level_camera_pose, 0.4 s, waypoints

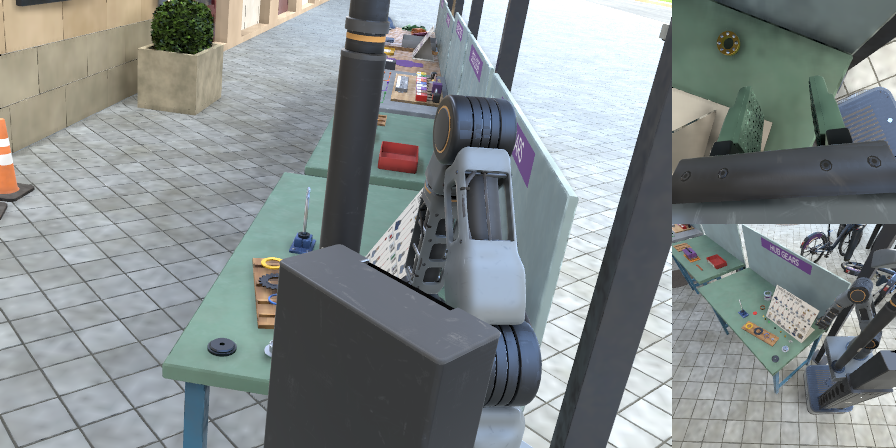R 321 677 1089, 63 72 28, 41 -1 -91, 43. Base. Camera 1617, 4 37 93, 99 -11 0
R580669522563572528541499409043 B500500500

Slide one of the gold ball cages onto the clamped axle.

R589677541551559563578500437043
